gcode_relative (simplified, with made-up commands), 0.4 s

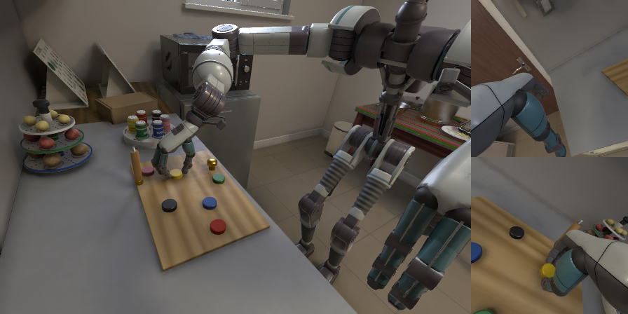R 766 -267 852, 0 0 -100, 99 -16 0, 36, tips 22 31 153, 30 87 154, 6 88 154. L 721 318 1079, 0 0 -100, -100 0 0, 119, tips 22 14 152, 30 -130 154, 6 -130 154. Base. Camera 1030 312 1311, -56 -63 -53, -78 61 10

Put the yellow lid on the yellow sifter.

T1 G91 G1 X1.3 Y-18.4 Z22.4 A0.0 B0.0 C0.0 S33.0
